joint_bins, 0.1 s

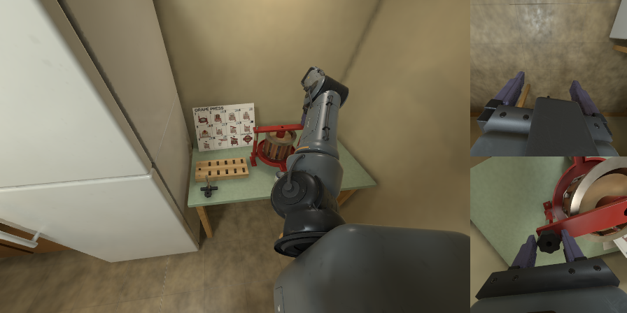R joints 48 117 -119 35 -57 63 111, -185 -862 1027, -1 1 -100, 100 4 -1, 50. L joints -11 -4 -8 118 -17 -108 23, 350 160 772, 0 0 -100, 0 -100 0, 94. Torso joints 477. Base. Head -85 46. Camera 166 -80 1532, 5 -69 -72, -100 -8 0

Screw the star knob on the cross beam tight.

122 132 129 138 142 127 101 136 128 128 128 128 128 128 128 255 128 128 128 128 128 128
